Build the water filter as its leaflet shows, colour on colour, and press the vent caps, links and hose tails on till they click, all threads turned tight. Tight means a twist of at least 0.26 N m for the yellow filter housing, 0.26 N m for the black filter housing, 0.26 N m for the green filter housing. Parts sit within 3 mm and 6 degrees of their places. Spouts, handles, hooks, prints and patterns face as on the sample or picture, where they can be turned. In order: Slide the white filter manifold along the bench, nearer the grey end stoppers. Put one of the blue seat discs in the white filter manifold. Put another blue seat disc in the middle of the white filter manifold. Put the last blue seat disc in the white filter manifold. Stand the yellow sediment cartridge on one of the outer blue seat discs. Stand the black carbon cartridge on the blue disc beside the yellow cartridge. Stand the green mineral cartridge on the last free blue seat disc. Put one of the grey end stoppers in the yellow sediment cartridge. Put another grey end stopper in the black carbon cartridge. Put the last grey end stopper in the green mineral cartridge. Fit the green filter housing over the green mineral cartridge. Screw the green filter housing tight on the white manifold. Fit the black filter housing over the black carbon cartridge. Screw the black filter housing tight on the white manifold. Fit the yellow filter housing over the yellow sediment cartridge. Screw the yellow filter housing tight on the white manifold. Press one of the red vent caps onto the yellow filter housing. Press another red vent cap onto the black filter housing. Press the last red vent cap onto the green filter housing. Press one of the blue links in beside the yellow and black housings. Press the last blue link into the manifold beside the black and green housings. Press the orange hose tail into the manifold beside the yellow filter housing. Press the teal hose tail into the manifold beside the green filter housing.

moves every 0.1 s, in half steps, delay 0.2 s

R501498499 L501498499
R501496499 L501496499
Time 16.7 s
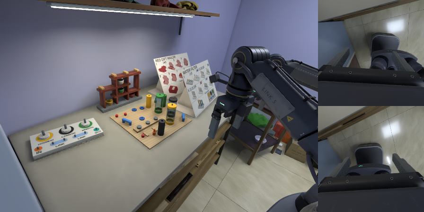C529 R617594415500600500586500551110e684551377 L557580356500600500586500551110e582551288

R501490499e500490500 L501490499e500490500
R503480500e500480500 L503480500e500480500
R503470500e500468500 L504470498e500468500
R501462499e500462500 L503462497e500462500
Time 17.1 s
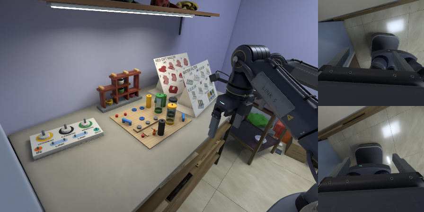C529 R617592415500600500586500551110e684551377 L557578356500600500586500551110e582551288

R501454499e500458500 L501452499e499456501
R501446499e499456501 L501444499e499456504
R503444500e497458500 L503444500e497456506
R501450499e497458500 L503452500e500458503
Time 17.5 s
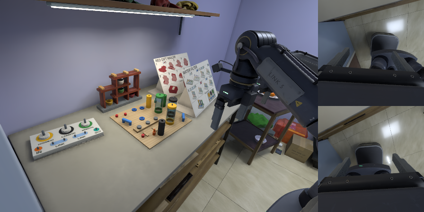C529 R617583415500600500586500551110e684543377 L557570356500600500586500551110e582543288

R501454499e500456500 L501456499e500456500
R503458497e500456500 L501456499e500456500
R504456498e500456500 L501454499e499456501
R503456500e500458500 L503456500e500456500
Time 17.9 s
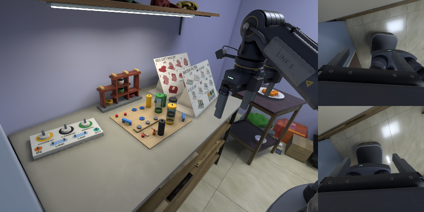C529 R617573415500600500586500551110e683534377 L557560356500600500586500551110e582534289

R501456499e500458500 L501458499e500458500
R501456499e500456500 L504456498e500456500
R501456499e500458500 L503456497e500458500
R503456500e500456500 L501456499e500456500
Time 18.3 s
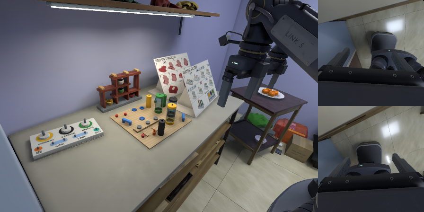C529 R617563415500600500586500551110e683523377 L557549356500600500586500551110e582523289

R501456499e500456500 L501456499e500456500
R503454497e500456500 L503454500e500456500
R503454497e500456500 L504452498e499456501
R503454500e500456500 L501454499e499456501
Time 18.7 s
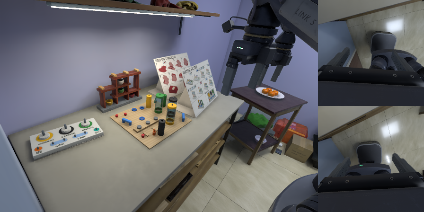C529 R617555415500600500586500551110e683516377 L557541356500600500586500551110e582516289

R503456500e499456501 L501458499e500456500
R501456499e499456501 L501456499e501456501
R501456499e500456500 L504454498e500456500
R501454499e500456500 L504452498e500456500
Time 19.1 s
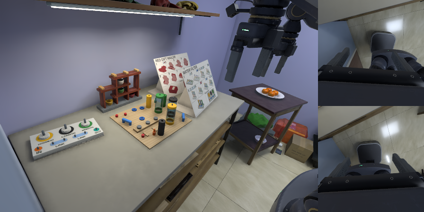C529 R617546415500600500586500551110e683507377 L557532356500600500586500551110e582506289

R503456497e500456500 L501456499e500456500
R503458497e500458500 L501458499e500458500
R503460500e501458501 L501460499e500458500
R503468500e503458500 L504468498e501458496
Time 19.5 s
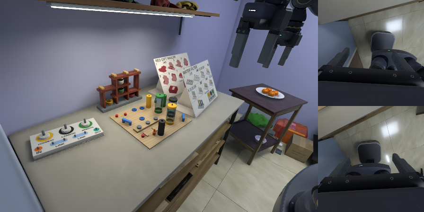C529 R617536415500600500586500551110e683495377 L557522356500600500586500551110e582495289

R503476500e503466500 L504476498e501466496
R503486497 L503488497e501482499
hold
R501498499
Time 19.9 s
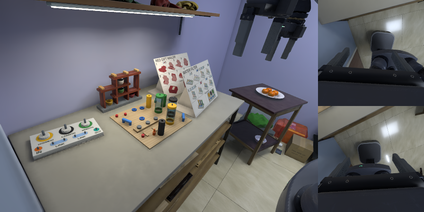C529 R617531415500600500586500551110e684489377 L557517356500600500586500551110e582489288

hold
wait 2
B501502496
B504507487
B509514474
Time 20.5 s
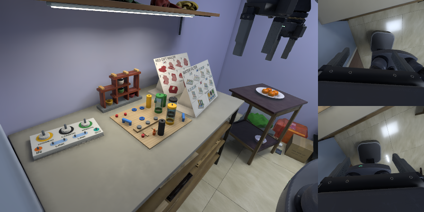C529 R617531415500600500586500551110e684488377 L557517356500600500586500551110e582488288

B513522462
B517528450
B521533440
B524537432
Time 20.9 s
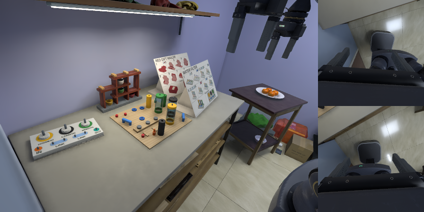C529 R619531419500600500590500543110e680489375 L553517365500600500590500544110e571488297

B526539427
B528542421
L500498500 B528542422
B528543421
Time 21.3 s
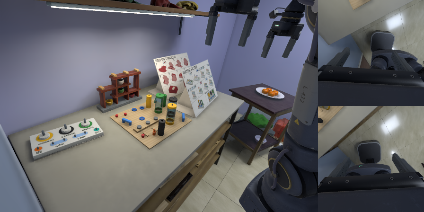C529 R622531425500600500596500527110e676489371 L548517383500600500596500527110e555488312

B526539427
B524536432
B521533439
B518529447
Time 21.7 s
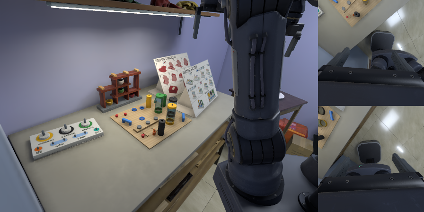C529 R626531433500600500600500505110e668489368 L545517409500600500600500505110e537488337

B514523459
B509515473
B504508486
hold
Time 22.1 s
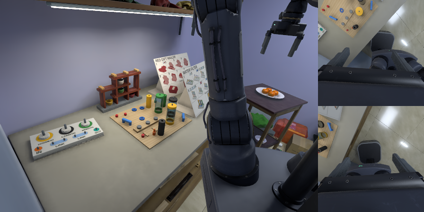C529 R631531438500600500599500489110e662488367 L547517427500600500599500489110e527488357

hold
hold
hold
E503501
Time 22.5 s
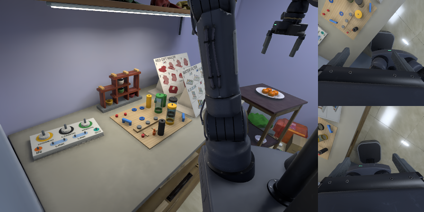C529 R633531438500600500599500487110e661488367 L548517428500600500599500487110e526488360

E520504
E549509
E585515
E615520
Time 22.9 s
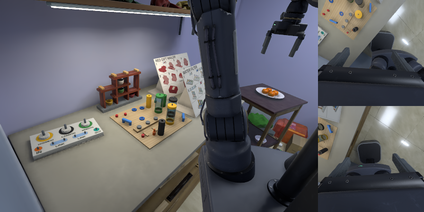C529 R632531438500600500599500487110e661488367 L548517429500600500599500487110e526488360

L501498496 E633524
E633524
E618521
E589516
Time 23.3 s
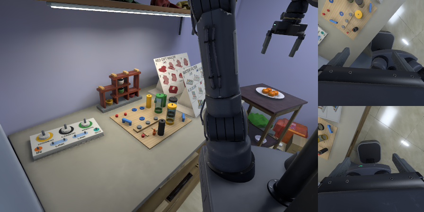C529 R632531438500600500599500487110e661488367 L548517429500600500599500487110e526488360

E553510
hold
hold
hold
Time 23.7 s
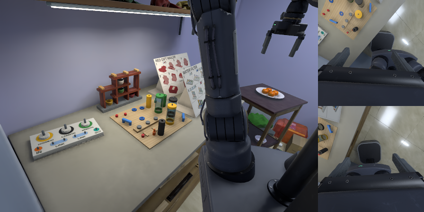C529 R632531438500600500599500487110e661488367 L548517429500600500599500487110e526488360

hold
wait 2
L501500497
L495504503
L482516512500496500500
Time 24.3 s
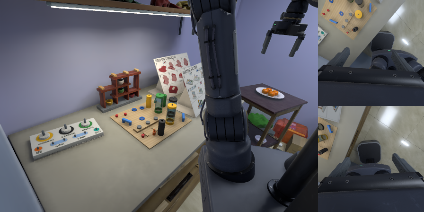C529 R632531438500600500599500487110e661488367 L548517429500600500599500487110e526488360

L464532525499492498500
L445548533501488497500
L426560536501486497500
L409570533502484499500
